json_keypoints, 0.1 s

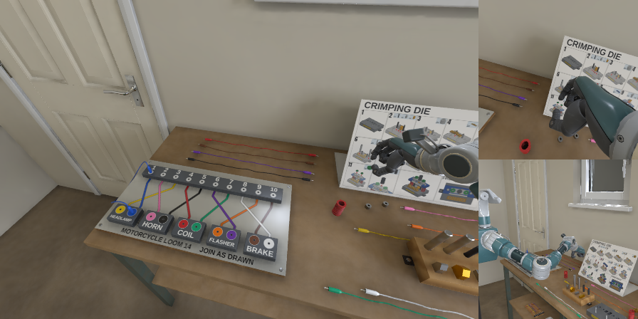R 627 -247 1015, 15 40 -90, 99 -10 12, 11, tips 18 29 106, 17 66 108, 6 43 74, -10 40 66, -22 39 60. Base. Camera 134 15 1433, 70 18 -69, 24 -97 0
{"arm": {"points": [609.3, -295.9, 1122.9, 611.8, -245.9, 1012.7, 642.4, -249.0, 1016.3], "thumb": [17.6, 28.5, 106.1], "index": [17.4, 65.6, 107.7], "middle": [6.5, 43.3, 74.2], "ring": [-9.8, 40.3, 65.8], "little": [-21.5, 38.7, 59.6]}, "base": [0.0, 0.0, 0.000]}

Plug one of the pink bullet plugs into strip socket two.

{"arm": {"points": [608.9, -295.6, 1123.1, 611.3, -245.6, 1012.9, 642.2, -248.7, 1016.6], "thumb": [17.7, 28.5, 106.1], "index": [17.8, 65.5, 108.1], "middle": [6.5, 43.4, 74.4], "ring": [-9.9, 40.3, 65.2], "little": [-21.3, 38.7, 59.6]}, "base": [-5.5, -42.7, -0.002]}
